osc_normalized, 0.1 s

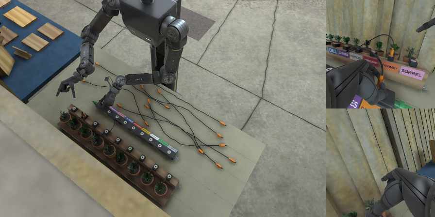R 636 -145 219, 77 48 -42, 59 -79 18, 55, tips 12 -7 104, 12 85 105, 5 37 62, -9 34 56, -18 33 50. L 521 -42 63, 59 -52 -62, -74 -65 -17, 2, tips 15 -29 91, 16 -49 92, 5 -38 53, -8 -36 47, -19 -35 43. Base. Camera 889 720 1314, -40 -30 -87, -59 80 0

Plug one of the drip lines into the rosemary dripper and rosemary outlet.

[0.000, 0.000, 0.000, 0.000, 0.000, 0.000, -0.35, 0.000, 0.000, 0.000, 0.000, 0.000, 0.000, 0.000, 0.000, 0.000, 0.000, 0.000, 0.000, 0.000, 0.000, 0.000, -0.001, -0.001, -0.015, 0.004, -0.004, 0.000, 1.00, 0.000, 0.000, 0.000, 0.000, 0.000, 0.000, 0.000, 0.000, 0.000, 0.000, 0.000, 0.000, 0.000, 0.000, 0.000, 0.000, 0.000, 0.000]
